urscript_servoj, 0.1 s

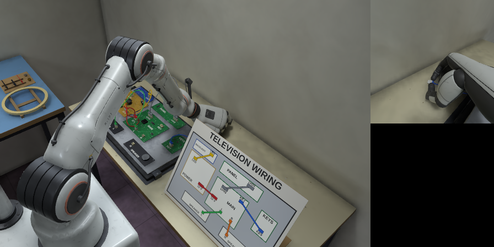R joints -26 61 86 93 -36 6, 787 242 -2, 41 31 -86, 60 -80 0, 1, tips 25 49 154, 26 81 156, 9 61 97, -14 57 87, -30 57 78. Torso joints 585. Base. Camera 9 -507 967, 47 58 -67, 78 -63 0
servoj([-0.4557, 1.0579, 1.5047, 1.6165, -0.6327, 0.1101])
rq_move(254)
set_thumb([0.025, 0.049, 0.154])
set_index([0.026, 0.081, 0.156])
set_middle([0.009, 0.061, 0.097])
set_ring([-0.014, 0.057, 0.087])
set_little([-0.030, 0.057, 0.078])
set_torso([0.585])
set_base([0.000, 0.000, 0.0000])

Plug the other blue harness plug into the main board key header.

servoj([-0.4555, 1.0577, 1.5053, 1.6146, -0.6334, 0.1119])
rq_move(255)
set_thumb([0.025, 0.056, 0.152])
set_index([0.027, 0.074, 0.153])
set_middle([0.009, 0.062, 0.093])
set_ring([-0.014, 0.058, 0.083])
set_little([-0.030, 0.058, 0.075])
